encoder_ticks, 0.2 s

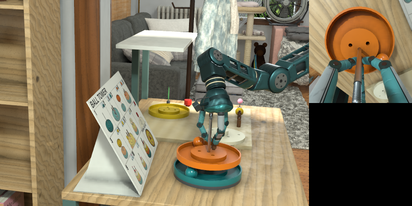R joints -38 60 54 40 -101 115, 496 412 114, -1 0 -100, 42 -91 0, 11, tips 0 -13 152, 12 7 152, -13 7 152. Torso joints 557. Base. Camera 431 1729 585, 18 -95 -27, -98 -20 3
1617,2732,2658,2503,904,3360,11,0,-13,152,12,7,152,-13,7,152,557,0,0,2048

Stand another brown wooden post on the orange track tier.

1617,2729,2655,2502,910,3355,0,0,-8,150,6,3,149,-7,3,149,557,0,0,2048
